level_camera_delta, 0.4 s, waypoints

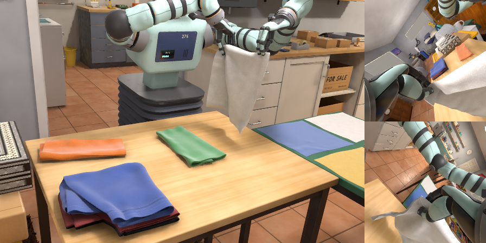R 163 218 1218, 6 99 -16, 88 2 48, 1, tips 14 35 103, 18 48 105, 4 49 105. L 257 182 1062, -19 96 -20, 68 28 68, 1, tips 15 -33 103, 17 -48 105, 4 -47 104. Base. Camera 1311, 2 37 93, 100 -6 0

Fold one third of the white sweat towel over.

R512526502499500505499t501514494i499490496m500496498 L510510505504502495499t499488496i500510496m500504498
